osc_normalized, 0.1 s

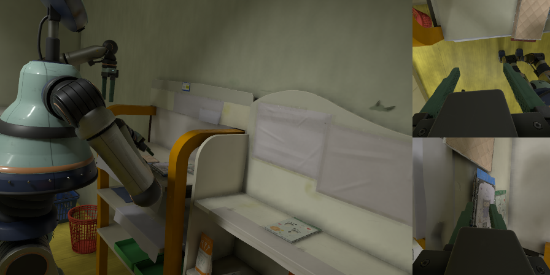R 405 52 995, 74 33 -58, 63 -6 77, 29. L 370 405 1186, 0 0 -100, 0 -100 0, 80. Camera -192 -1009 1321, 63 75 -18, 78 -62 11

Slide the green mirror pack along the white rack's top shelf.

[0.028, -0.020, 0.037, 0.026, -0.016, -0.027, -0.72, 0.000, 0.000, 0.000, 0.000, 0.000, 0.000, -1.00]
